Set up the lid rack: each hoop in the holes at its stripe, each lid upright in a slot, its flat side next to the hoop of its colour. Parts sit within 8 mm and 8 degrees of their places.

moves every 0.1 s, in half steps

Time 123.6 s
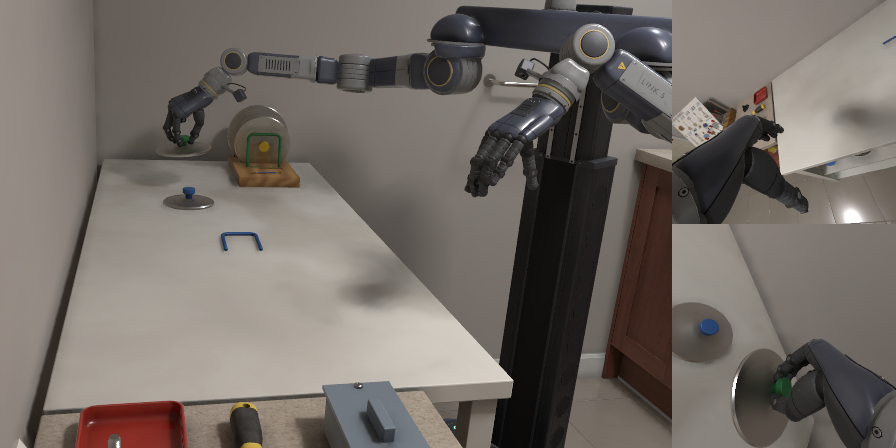C517 R415591701479594528419500441019t515522624i524554625m505558626r490543556l478542551e523542712 L576564523501600500589500545096t515512623i521394624m504394625r487393622l472396602e667550513

B497545501
B498532501
B499515500
hold
hold
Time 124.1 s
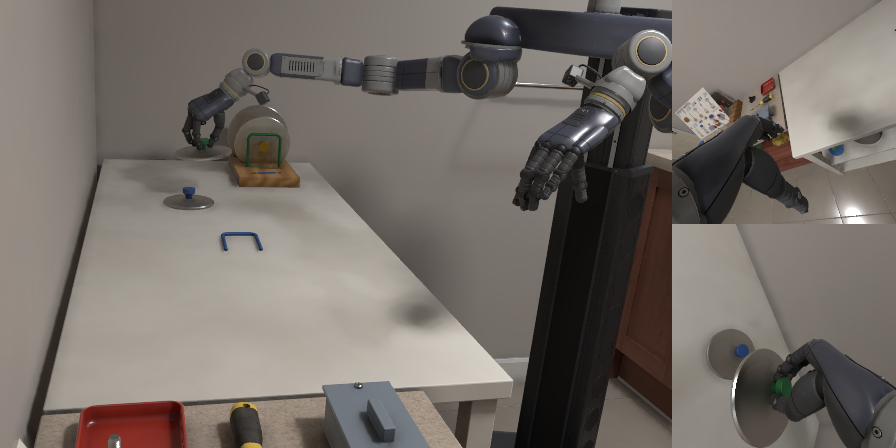C517 R427590691479594528419500441018t515522624i524554625m505558626r490543556l478542551e533543701 L588564513500600500589500546096t515512623i521394624m504394625r487393622l472396602e677550503

hold
Rt499519496i499495498m500486492
hold
hold
hold
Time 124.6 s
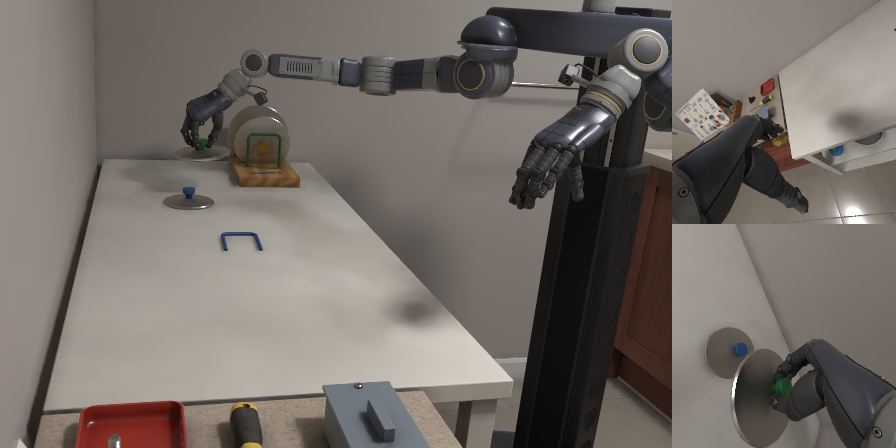C517 R426590691479594528419500441019t515522624i524553625m506558625r490543556l478542551e533542702 L588564513500600500589500546096t515512623i521394624m504394625r487393622l472396602e677550503

hold
hold
R510496508505492495500
R517496515514484487500
R523496522521478482500
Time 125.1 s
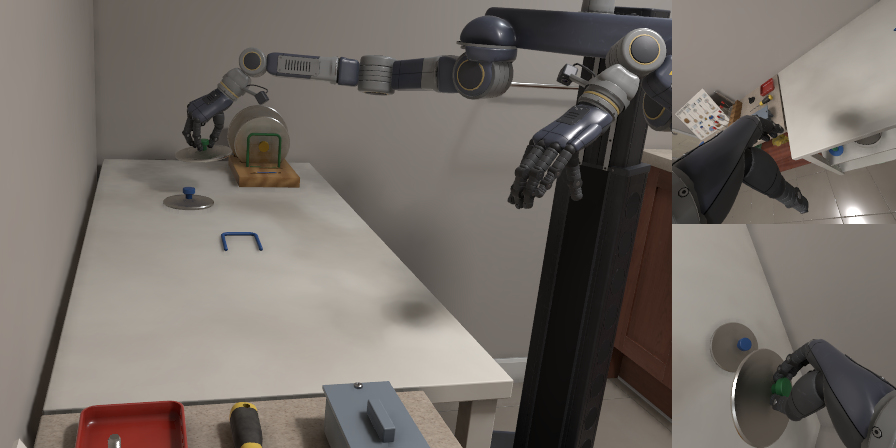C517 R427591693482593531423506436019t515522624i524553625m506558625r490543556l478542551e532541701 L587564514500600500589500546096t515512623i521394624m504394625r487393622l472396602e677550503

R528498527524474477500i499497499m500485492
R531500533526470475500
R531502535527468472500
R533500534529468472500m498486493
R533500534529468472500
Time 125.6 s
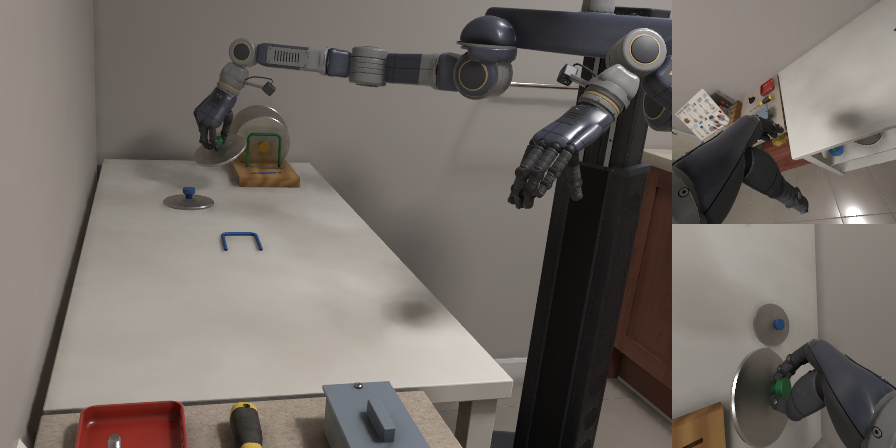C517 R435591703492586550450540424019t515522624i524553625m508559625r490543556l478542551e526536695 L587564514500600500589500546096t515512623i521394624m504394625r487393622l472396602e677550503

R533500534527466472500
R535502534527466472500t501519495m497485492
R535502534530468474500
R535502534530468474500m498484491
R535502534527468472500
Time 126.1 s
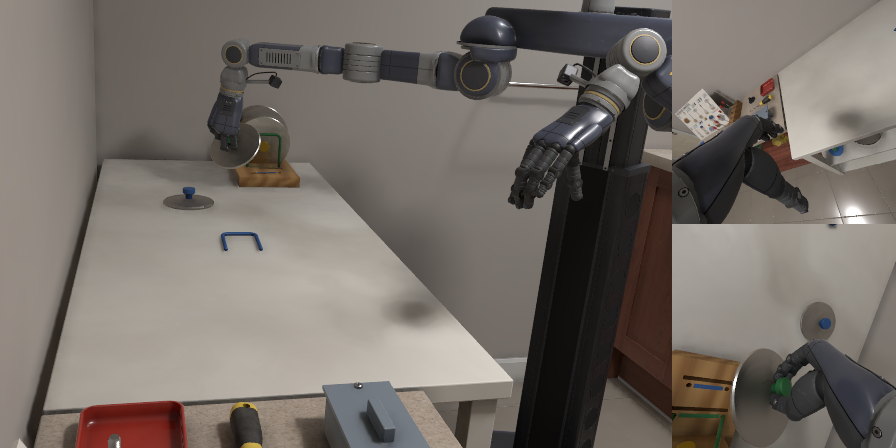C517 R444592713494571570488569428019t516522624i524554626m506559625r490543556l478542551e522534689 L587564514500600500589500546096t515512623i521394624m504394625r487393622l472396602e677550503

R536502536527468472500e497496494
R535502534529468472500m498486492e502492502
R536502536529468472500
R536502536527468472500m498484492
R538504535528468474500
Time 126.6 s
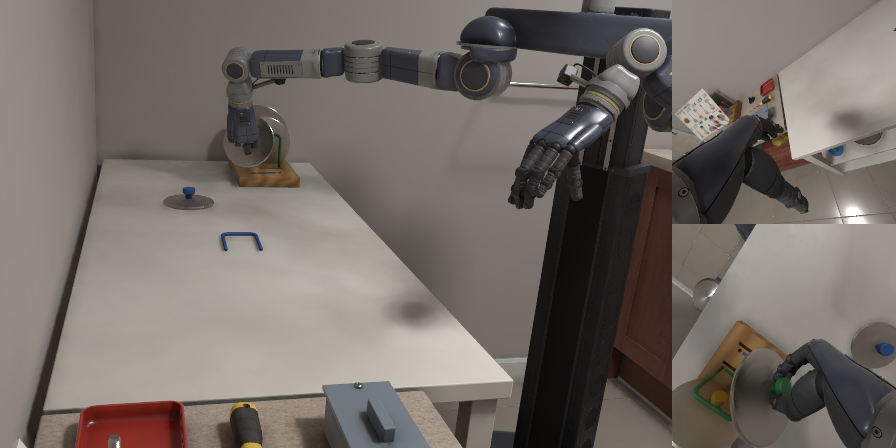C517 R453593724486553584529583452019t516522624i524554626m507559625r490543556l478542551e523533691 L587564514500600500589500546096t515512623i521394624m504394625r487393622l472396602e677550503

R538504535528468474500
R538502537527468472500m497485492
R538502535529468472500
R536504536530468474500
R533502534526470475500m497484491
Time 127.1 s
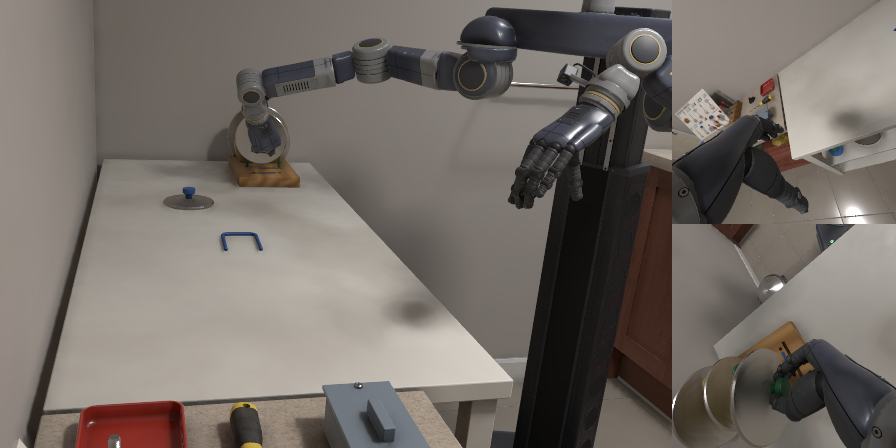C517 R461594734470535589560579489019t516522624i524554626m508559625r490543556l478542551e529533699 L587564514500600500589500546096t515512623i521394624m504394625r487393622l472396602e677550503

R531502533522474477500
R521506533515482485500
R509510535509492492500e502502502
R500510533506498497500
R497510527
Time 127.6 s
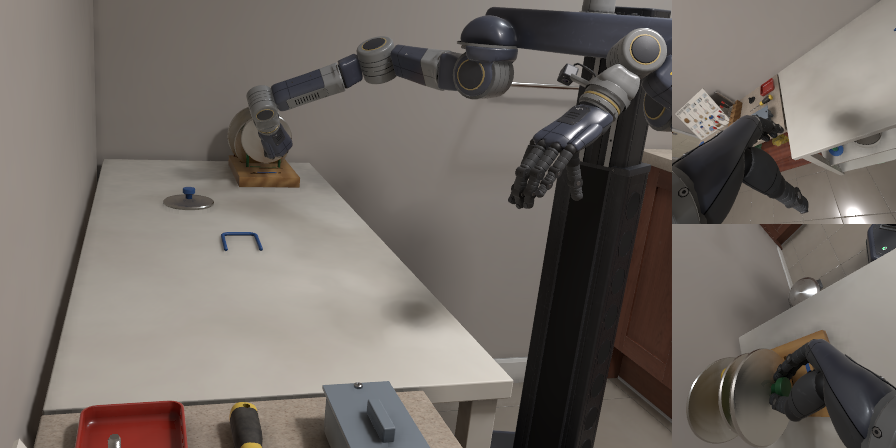C517 R465596744461528588570571508019t516522624i524554626m507558625r490543556l478542551e532533701 L587564514500600500589500546096t515512623i521394624m504394625r487393622l472396602e677550503

R499506515
hold
hold
hold
hold
R502498502500498500500
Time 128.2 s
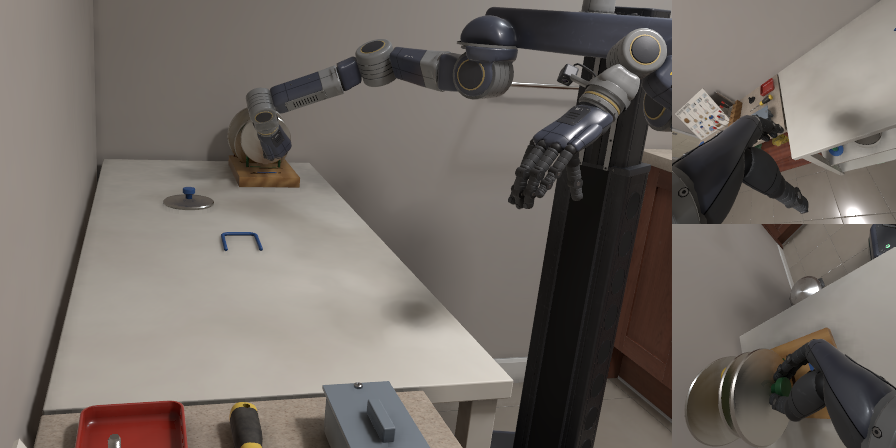C517 R464597745461528588570571509019t516522624i524554626m507558625r490543556l478542551e531534701 L587564514500600500589500546096t515512623i521394624m504394625r487393622l472396602e677550503

R502500502498498500500
R502502502498496500500
R502504502498496500500
R502506502498496500500
R504506501498498500500
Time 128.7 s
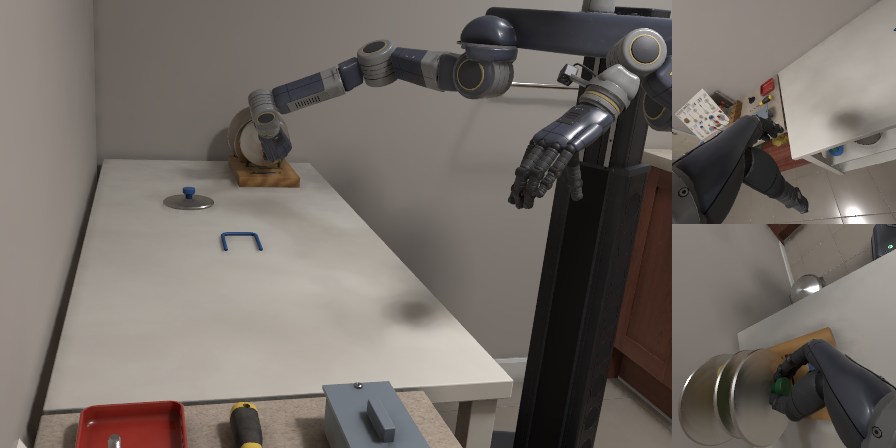C517 R464599746458529586570571510019t516522624i524554626m507558625r490543556l478542551e533535702 L587564514500600500589500546096t515512623i521394624m504394625r487393622l472396602e677550503

R504506499
R502508500
R502508500
R504506499500500500500
R504506499
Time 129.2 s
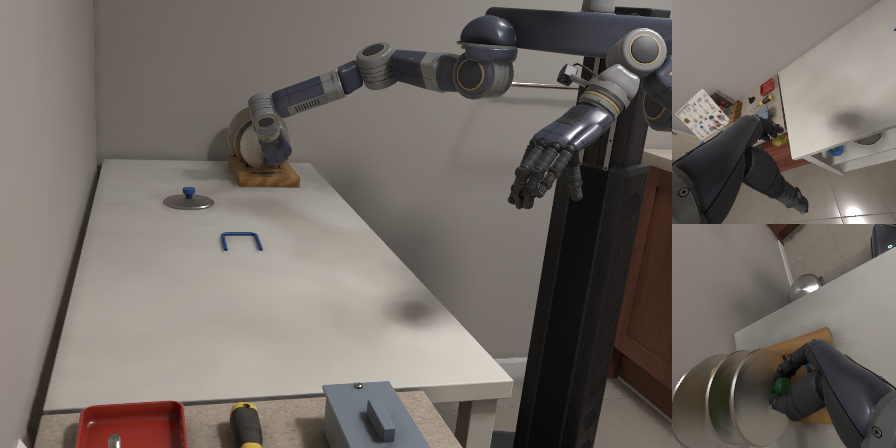C517 R464601746458530586570571509019t516522624i524554626m507558625r490543556l478542551e532536702 L587564514500600500589500546096t515512623i521394624m504394625r487393622l472396602e677550503

R502508500
R502508500
R502508500
R504506499
R504506499
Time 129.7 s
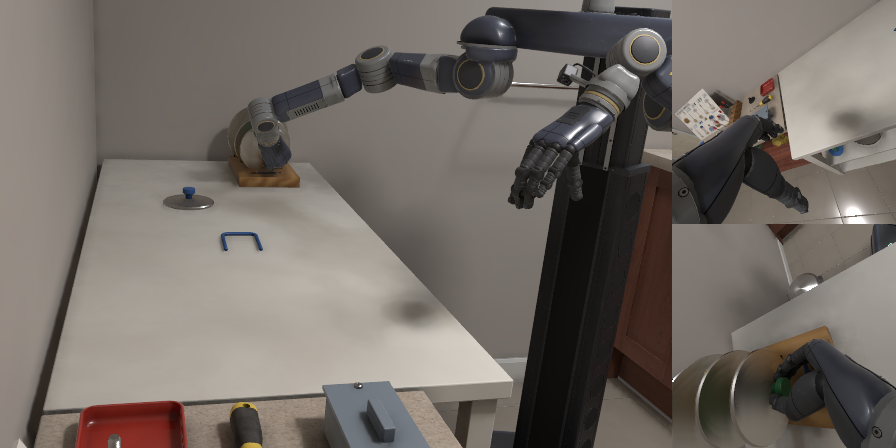C517 R464604746458530586570571509019t516522624i524554626m507558625r490543556l478542551e532538701 L587564514500600500589500546096t515512623i521394624m504394625r487393622l472396602e677550503

R504506501
hold
R502498500
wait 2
Rt500514497m498488494
Rt500505499i500499499m499496498
Rt500499500i500501500m501501500
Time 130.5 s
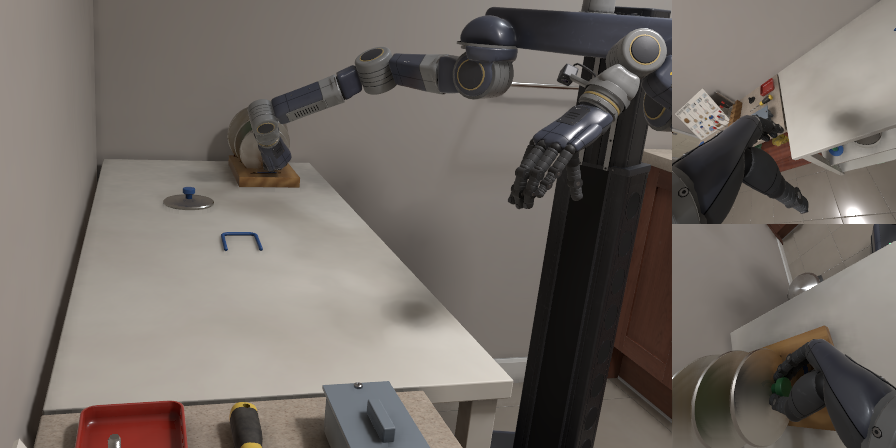C517 R464605746458530586570571509020t516521624i524554625m506559625r490543556l478542551e532539701 L587564514500600500589500546096t515512623i521394624m504394625r487393622l472396602e677550503

Rt500498500i500502500m501502500
Rt500497500i500504500m501503500
Rt500496500i500505500m500504500
Rt500492500i500517500m500513500r500498504l501498502
Rt500495500i500516500m499511500r500499503l500499503
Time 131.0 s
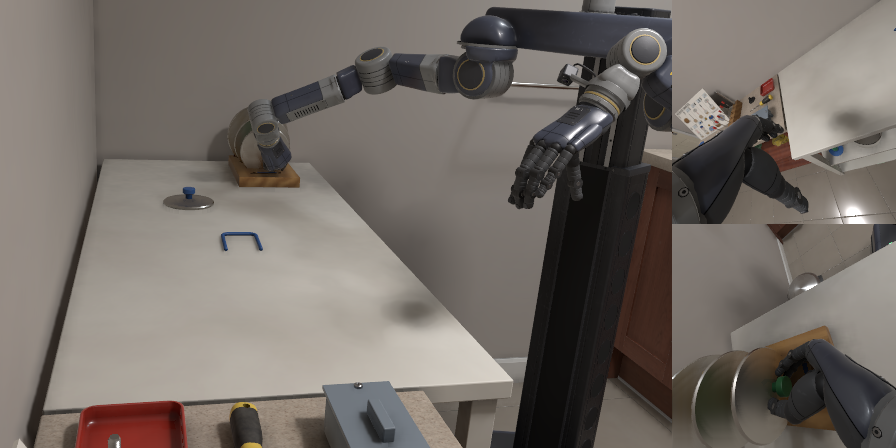C517 R464605746458530586570571509039t516514624i524567626m507570625r490542558l478541552e532539701 L587564514500600500589500546096t515512623i521394624m504394625r487393622l472396602e677550503

Rt499500500i500511500r500498507l501498505
Rt499505500r500500504l500499503
R504500497t500506500r500500504l501498503
R508500480t500504500r500500502l501499503
R513496461r500500502
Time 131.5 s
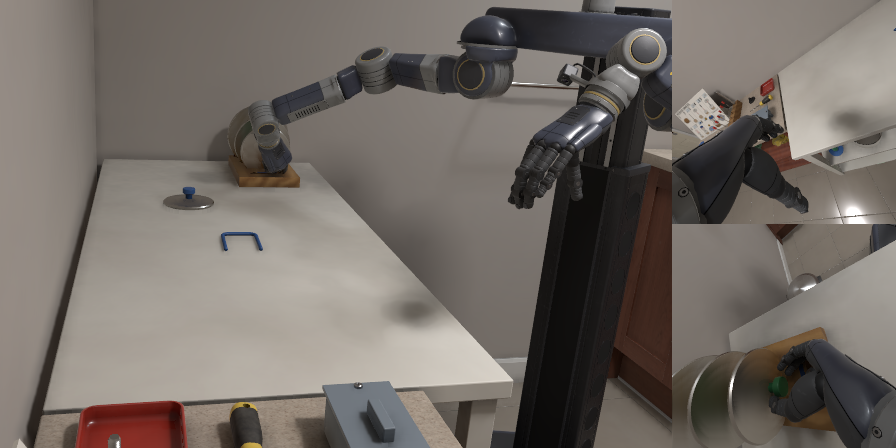C517 R465605743458530586570571509039t515519624i524573625m506574625r490541564l479539558e532539701 L587564514500600500589500546096t515512623i521394624m504394625r487393622l472396602e677550503

R518484446r500500502
R519472441r500499501l500500501e503470504
R515460454r500499501e500464502
R509454474
R504470491
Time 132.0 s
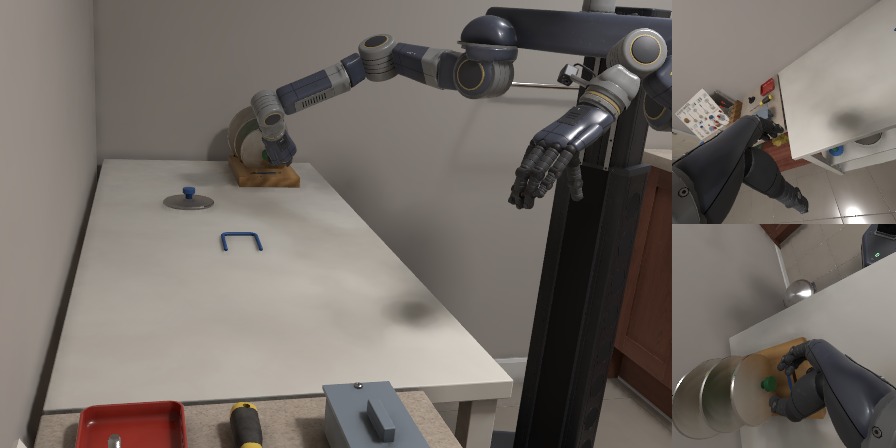C517 R468597731458530586570571509039t515520624i524573625m506574625r490540566l479539559e533531702 L587564513500600500589500546096t515512623i521394624m504394625r487393622l472396602e677550503

hold
R502498500
hold
hold
Rt500497501i499505501m500496498
Rt500487502i497515502m499483487
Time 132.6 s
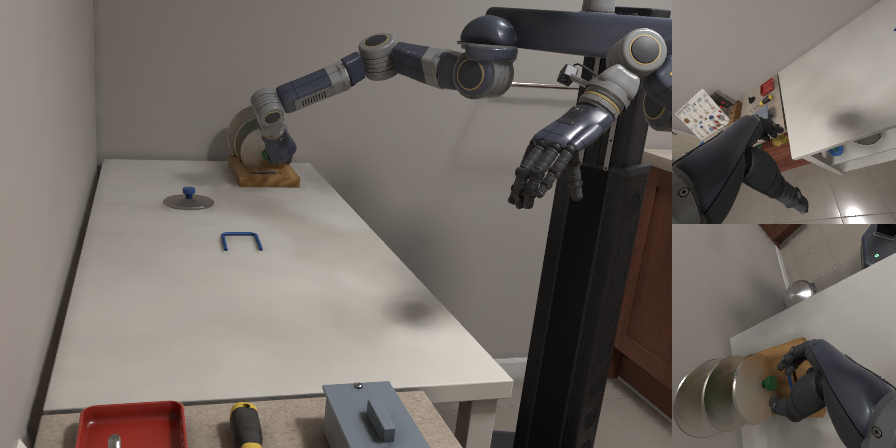C517 R468596731458530586570571509040t515519624i524575626m506573625r490540566l479539559e533531703 L587564514500600500589500546096t515512623i521394624m504394625r487393622l472396602e677550503

Rt500477500i495524500m499471467
Rt500474498i493523498m500477459
Rt500481497i494516496m501490466
Rm501498486
Rm500499494
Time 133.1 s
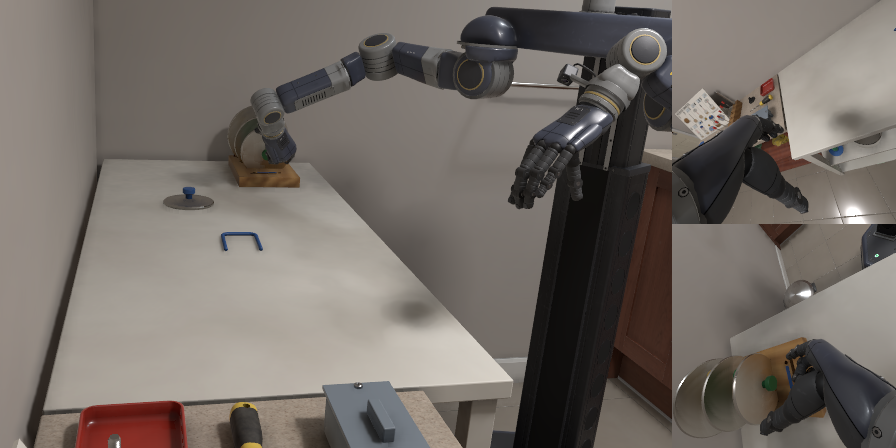C517 R468596731458530586570571509070t515489623i515604624m506544577r490540566l479539559e533531702 L587564514500600500589500546096t515512623i521394624m504394625r487393622l472396602e677550503

Rm500500497
hold
hold
hold
R508500480490506502500t500509501i500491502
R514502458480514502500t500516501i500482498
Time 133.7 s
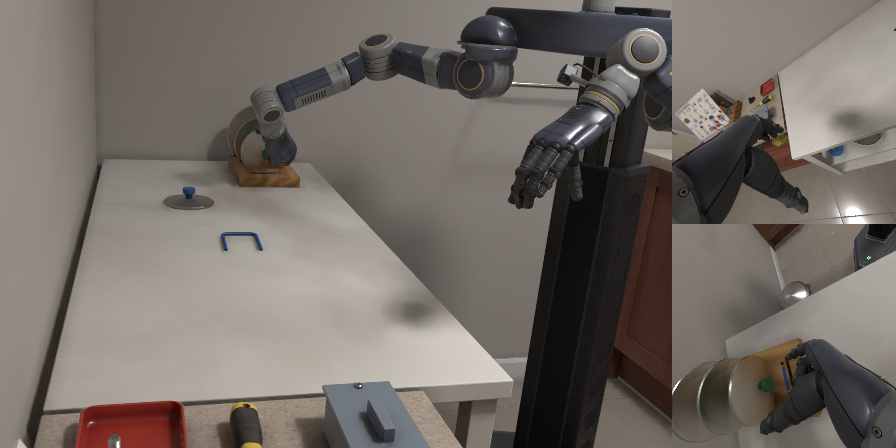C517 R469597728461534586570572503063t515493624i515599625m506544574r490540566l479539559e533531703 L587564514500600500589500546096t515512623i521394624m504394625r487393622l472396602e677550503

R518508435472522503500t500515498i500483495
R518518415464526505500t500511493i500486487
R517526401460530504500t501512486i501489486
R514530393460530504500t501510486i502490490e487522484
R509530388460530504500t501511489i502490495e482524479
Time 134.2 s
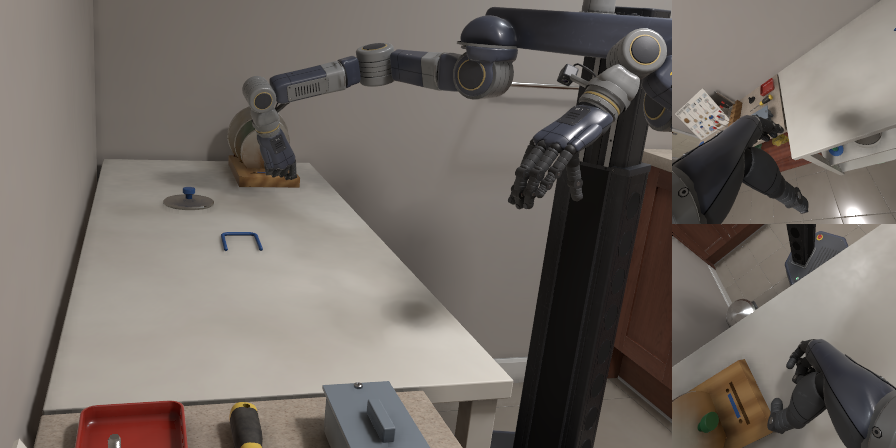C517 R473604702481561577562568461029t516515610i517575608m506544574r490540566l479539559e531535700 L587564514500600500589500546096t515512623i521394624m504394625r487393622l472396602e677550503

R504526387460530506500t501511495i501491499e484530481
R500522388460528506500t501509498i500495500e488532482
R494516389462528505500t500503500i500497500e488532478
R490512388462528503500e482526473
R486508387462526503500
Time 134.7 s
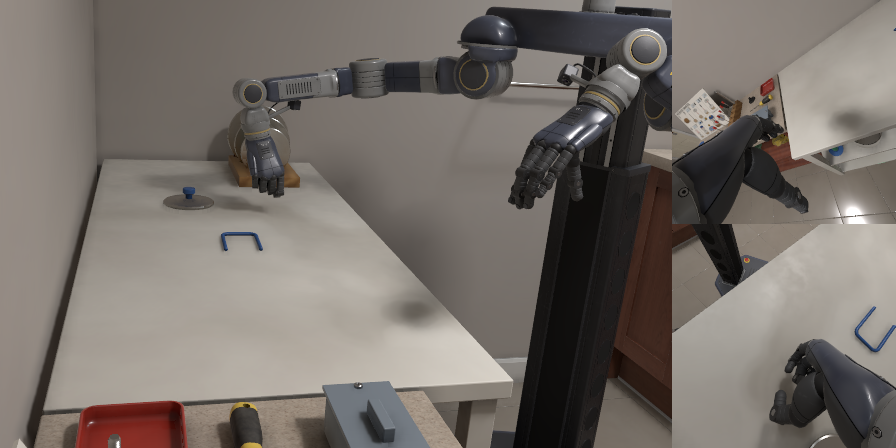C517 R472610669496585553544549424017t517524607i517568608m506543574r490540566l479539559e527543695 L587564514500600500589500546096t515512623i521394624m504394625r487393622l472396602e677550503

R482500385464526505500t500503500
R478496388464526505500t500501499i500497499
R474494391462526505500t500502500i500499500
R471492392462528505500t500502499i500497499e488522470
R469492396464526505500t501501500i500501500e488518470
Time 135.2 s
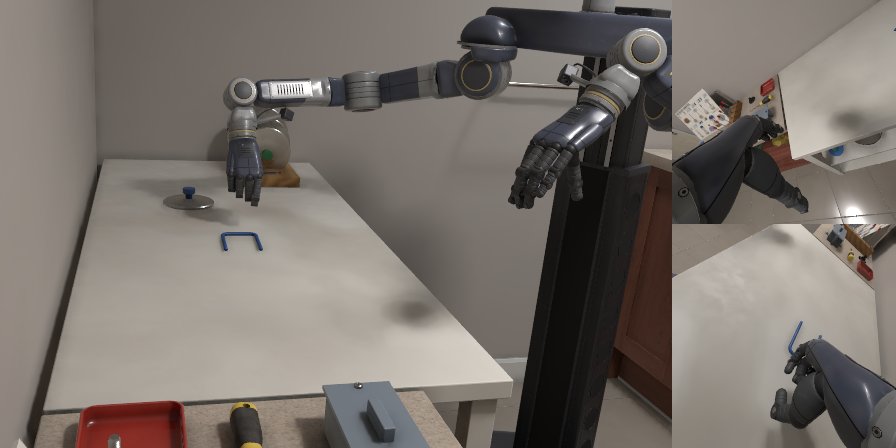C517 R464610637502598520520520404012t517527606i517565607m506543574r490540566l479539559e523551686 L587564514500600500589500546096t515512623i521394624m504394625r487393622l472396602e677550503

R467494407468524504500
R471498424473520505500
R478500441478516504500
R484502458484512503500
R488502470488508502500
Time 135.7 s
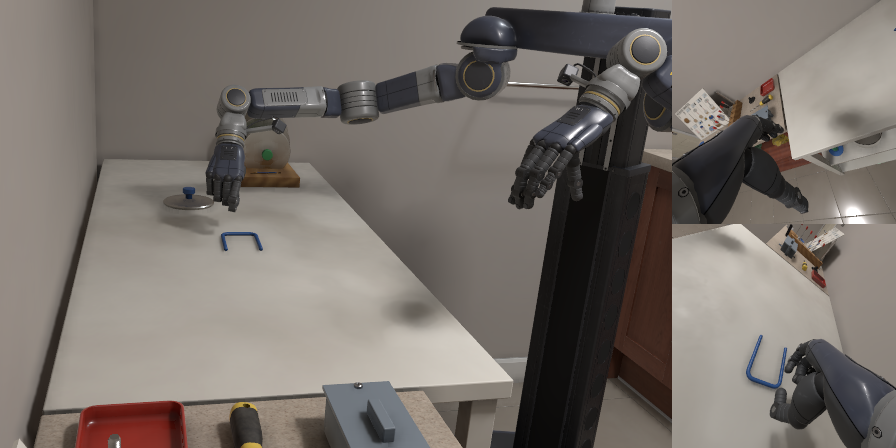C517 R457610619501600499504499400014t518527606i517567607m506543574r490540566l479539559e521556679 L587564513500600500589500546096t515512623i521394624m504394625r487393622l472396602e677550503

R493500485492504502500
hold
hold
hold
hold
R502522502500502502500
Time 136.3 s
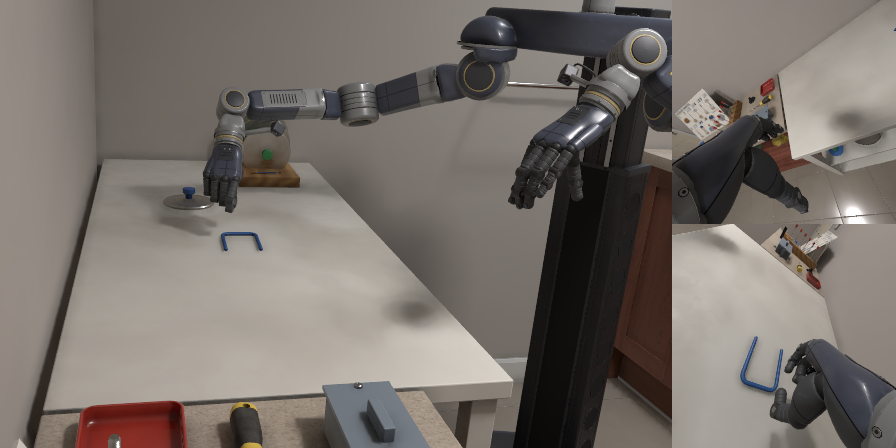C517 R456611617500600497502497400014t518526606i517567607m506543574r490540566l479539559e521557678 L588564514500600500589500546096t515512623i521394624m504394625r487393622l472396602e677550503

R502546502500504502500e503514495
R501550504
R501540504
R502530502
R502522500
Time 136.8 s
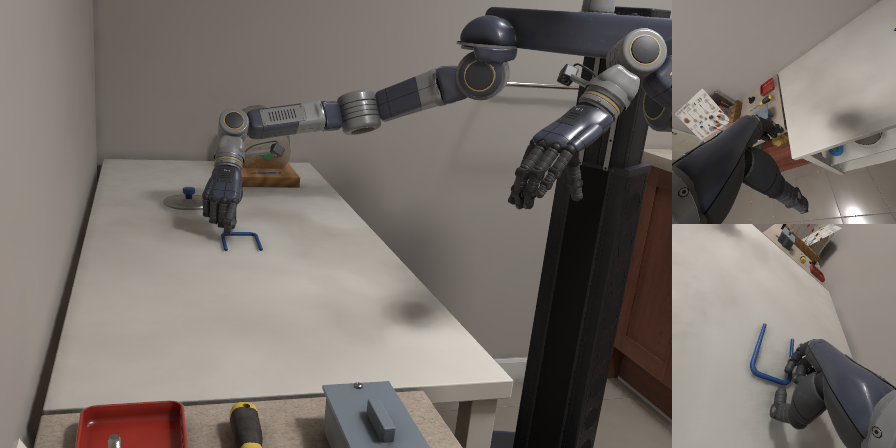C517 R456623618500600497501497400014t518526606i517567607m506543574r490540566l479539559e522562676 L587564513500600500589500546096t515512623i521394624m504394625r487393622l472396602e677550503

R504516499
R504510499
R502506502
hold
R502502502502500500500
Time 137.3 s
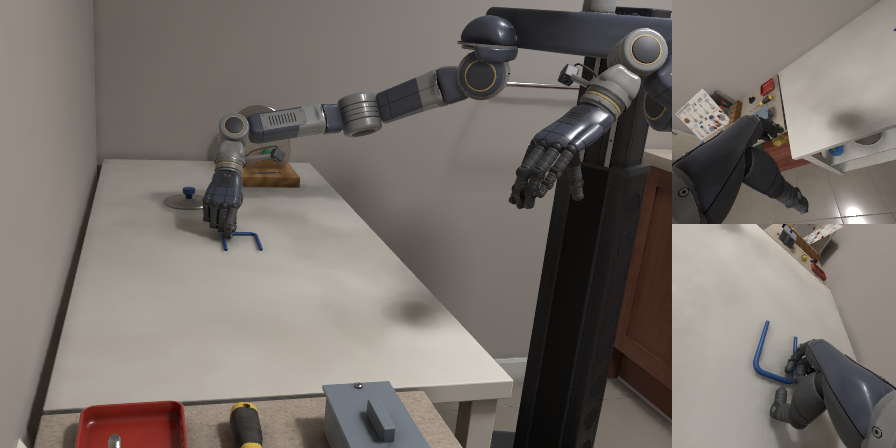C517 R456625618500600497501497400013t518527606i517567607m506543574r490540566l479539559e522563675 L588564514500600500589500546096t515512623i521394624m504394625r487393622l472396602e677550503

hold
Rt499500501i500500501
Rt499504501i500497501
Rt500505501i500496501
Ri500495500
Ri501495500
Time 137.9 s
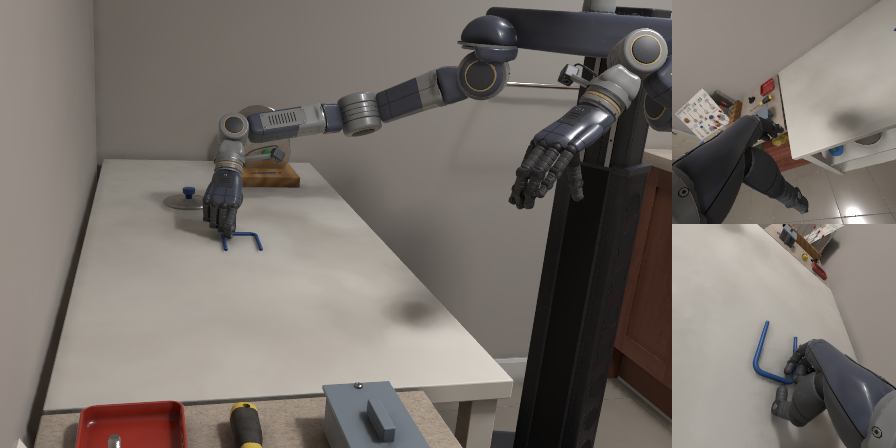C517 R456624618500600498501498400008t517531606i518564608m506543574r490540566l479539559e522563675 L588564513500600500589500546096t515512623i521394624m504394625r487393622l472396602e677550503

Ri500495500
Rt500502500i500495500
Rt500503500i500495500
Rt500503500i501495500
R502502502t500503500i500495500
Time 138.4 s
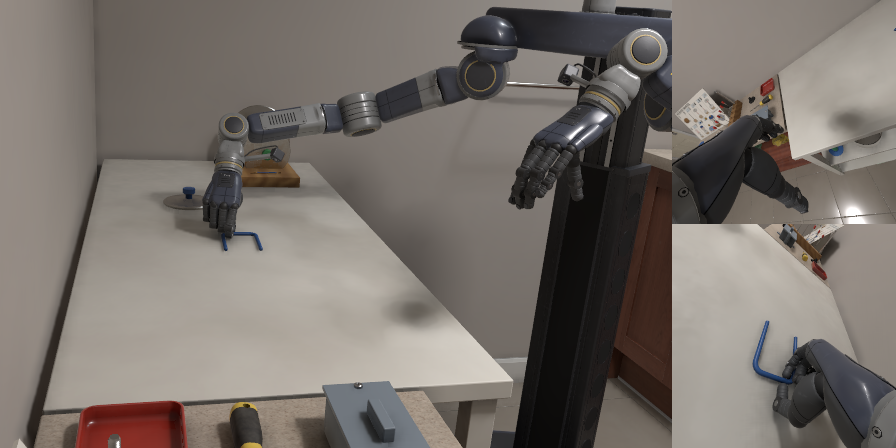C517 R456625618500600498501498400001t517534606i519556608m506543574r490540566l479539559e522563675 L588564513500600500589500546096t515512623i521394624m504394625r487393622l472396602e677550503

Rt500503500i500496500
Rt500499500i499500500
Rt501506496i501494496m500500499r500500499l500501499
Rt502513492i503487491m500500497r500500497l500500498
Rt503518489i504483488m500500497l501500497
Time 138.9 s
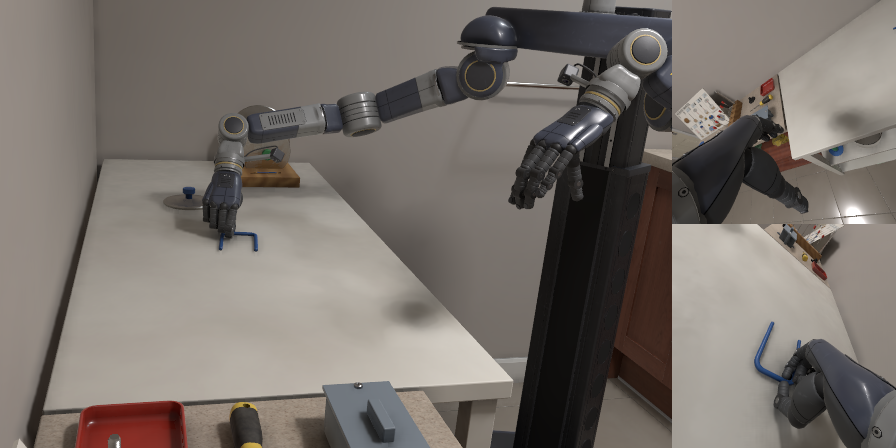C517 R456625617500600498501498400000t518537604i519554607m506543572r490540564l479539558e522563675 L588564513500600500589500546096t515512623i521394624m504394625r487393622l472396602e677550503

R503500504t502516491m500500497r500500497l501501497
R503494504t502516491i504483489m500500497r500500497
R502484502m500500497r500500497l500500498
R502474500i504483488m500500497r500500497l500500498
R502466500t502517490m500500497l500500498
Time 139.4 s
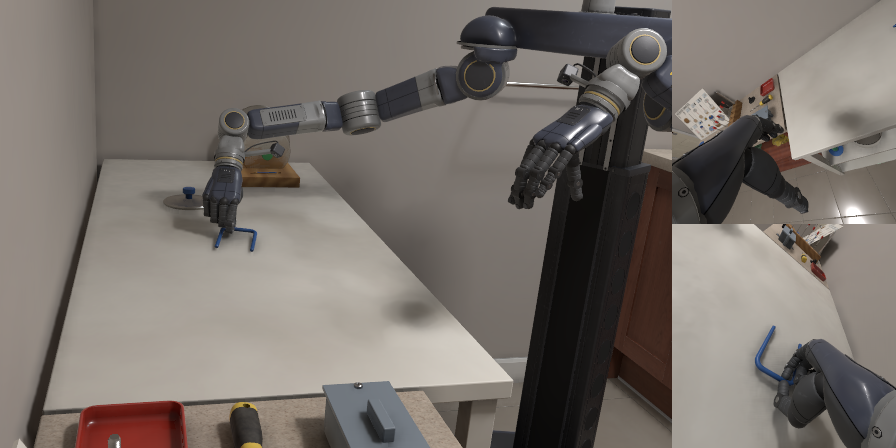C517 R456621618500600498501498400000t518537605i519553608m506544567r490540559l479540554e522562676 L587564514500600500589500546096t515512623i521394624m504394625r487393622l472396602e677550503

R502454502m500500497r500501497l500501498
R502446502
R502448500i504483487m500501497l500501498e496476509
R504456499r499501499e496478509
R504474499e499488504
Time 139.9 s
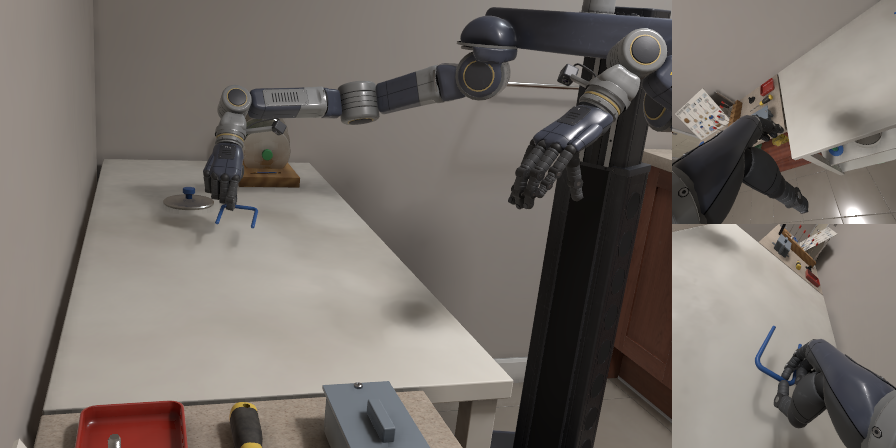C517 R456609618500600498501498400000t518537605i519553608m506545563r490541557l478541551e521557679 L587564514500600500589500546096t515512623i521394624m504394625r487393622l472396602e677550503

Re498494498
Rr500501499l500501500
hold
R501496506
R503492528509500502500
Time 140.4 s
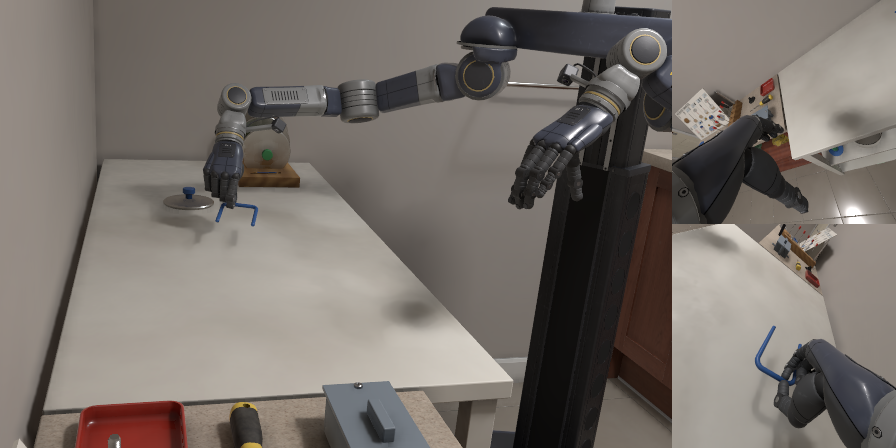C517 R456608619500600499501499400000t518538605i519553608m506545563r490542556l478542551e521556680 L587564513500600500589500546096t515512623i521394624m504394625r487393622l472396602e677550503

R504488552521500504500
R505482578531498504500
R508478600537496503500t501516491r500501500
R507476611542496504500e507450533
R508476615544496506500
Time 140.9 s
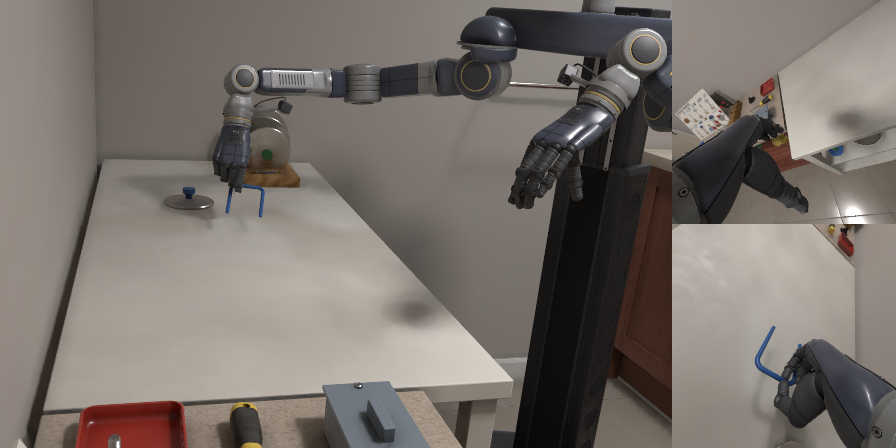C517 R457603645495595532503532405000t518537605i519553608m506545563r490543556l478542551e523547688 L587564514500600500589500546096t515512623i521394624m504394625r487393622l472396602e677550503

R509476617546496505500
R508478615546496505500
R506478615545496503500e510458520
R507478617545496503500e510460518
R507478617546496505500e518466521
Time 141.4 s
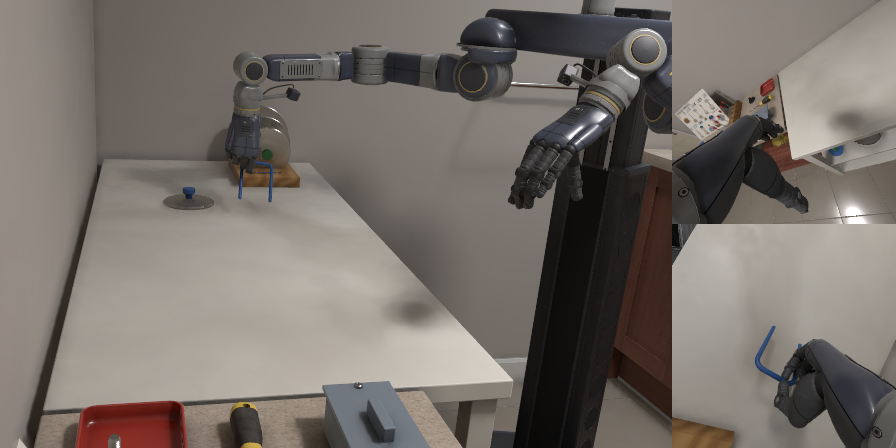C517 R458597679489572568504569428000t518538605i519553608m506545563r490543556l478542551e527535696 L587564514500600500589500546096t515512623i521394624m504394625r487393622l472396602e677550503

R509480617546496505500i504482486e516474521
R509482617544496506500e516476519
R507482617544496506500e516478517
R507480619546496505500e518480517
R509480617546496505500e515486515
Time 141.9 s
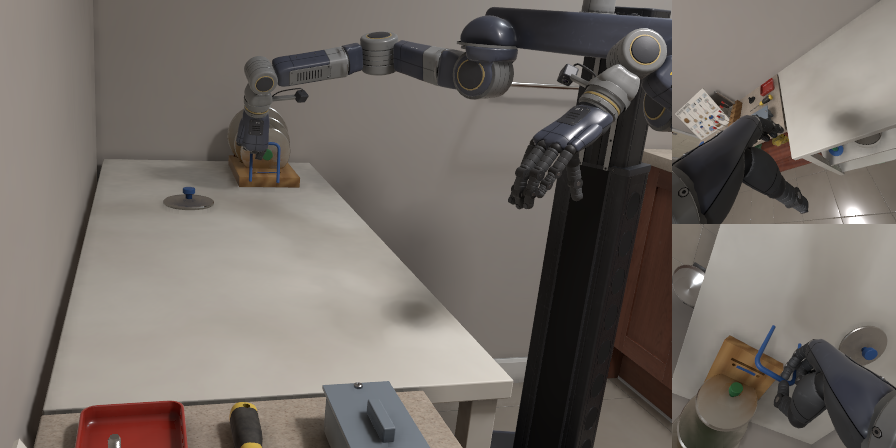C517 R460591713484536592502593464000t518537605i519553608m506545563r490543556l478542551e532529702 L587564514500600500589500546096t515512623i521394624m504394625r487393622l472396602e677550503

R508482613542496504500e515488513
R507484607538496505500
R503492587529498504500
R501502565519498502500
R497508545
